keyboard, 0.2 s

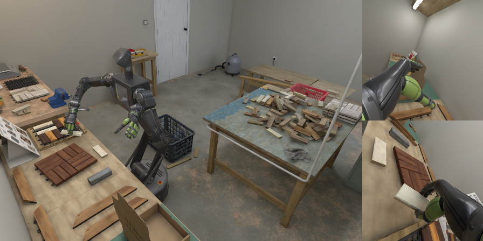R -827 1024 1437, -19 95 -25, 16 -22 -96, 42, tips 15 18 124, 23 75 125, 6 75 125, -10 43 56, -22 42 51. L -308 713 994, -53 34 -77, -70 34 63, 96, tips 15 12 123, 21 -106 124, 4 -106 125, -13 -107 122, -28 -104 102. Base. Camera 1126, 1 54 84, 100 -1 0

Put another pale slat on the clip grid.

R> a22 w23 i3 q6 x15
